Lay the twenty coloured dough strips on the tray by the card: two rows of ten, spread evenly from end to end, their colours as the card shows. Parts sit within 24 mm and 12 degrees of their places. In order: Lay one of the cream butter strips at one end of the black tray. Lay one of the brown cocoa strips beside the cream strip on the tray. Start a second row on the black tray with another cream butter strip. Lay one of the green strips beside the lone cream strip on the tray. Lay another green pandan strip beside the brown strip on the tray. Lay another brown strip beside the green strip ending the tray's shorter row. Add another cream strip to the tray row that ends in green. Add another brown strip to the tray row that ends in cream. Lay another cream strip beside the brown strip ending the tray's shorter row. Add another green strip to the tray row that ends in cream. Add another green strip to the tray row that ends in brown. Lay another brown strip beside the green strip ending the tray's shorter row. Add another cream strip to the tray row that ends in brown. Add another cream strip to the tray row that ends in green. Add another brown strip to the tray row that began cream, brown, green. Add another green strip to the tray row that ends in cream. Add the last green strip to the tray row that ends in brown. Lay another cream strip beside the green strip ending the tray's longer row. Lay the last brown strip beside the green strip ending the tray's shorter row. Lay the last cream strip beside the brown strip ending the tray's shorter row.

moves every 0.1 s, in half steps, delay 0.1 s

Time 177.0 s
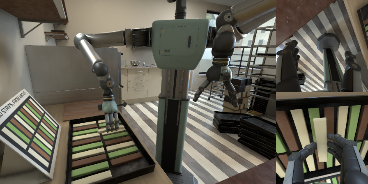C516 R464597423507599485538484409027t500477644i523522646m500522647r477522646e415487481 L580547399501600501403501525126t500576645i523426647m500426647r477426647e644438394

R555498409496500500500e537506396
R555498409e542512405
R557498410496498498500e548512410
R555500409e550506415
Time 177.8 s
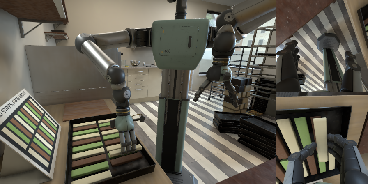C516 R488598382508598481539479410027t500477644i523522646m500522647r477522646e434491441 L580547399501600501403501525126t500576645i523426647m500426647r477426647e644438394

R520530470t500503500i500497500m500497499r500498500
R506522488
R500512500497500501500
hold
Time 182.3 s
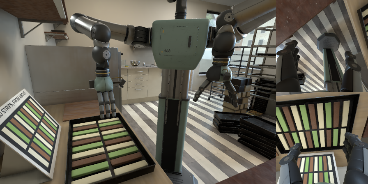C516 R461559403501600498539498408123t500429645i523571646m500570646r477570646e422464461 L580547399501600501403501525126t500576645i523426647m500426647r477426647e644438394

R481488520t500497500r500504500e498484513
R493492510502500501500
hold
hold
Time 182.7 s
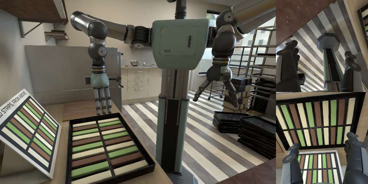C516 R457557407500600500539500408126t500425645i523575647m500573646r477574647e421461466 L580547399501600501403501525126t500576645i523426647m500426647r477426647e644438394

hold
hold
hold
hold
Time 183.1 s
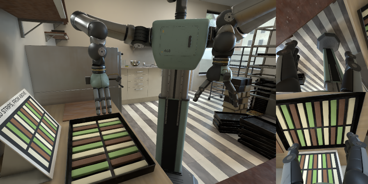C516 R457557407500600500539500408126t500424645i523574647m500573646r477574647e421461466 L580547399501600501403501525126t500576645i523426647m500426647r477426647e644438394

hold
hold
hold
hold
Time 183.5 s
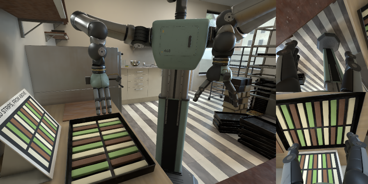C516 R457557407500600500539500408126t500424645i523574647m500573646r477574647e421461466 L580547399501600501403501525126t500576645i523426647m500426647r477426647e644438394

done
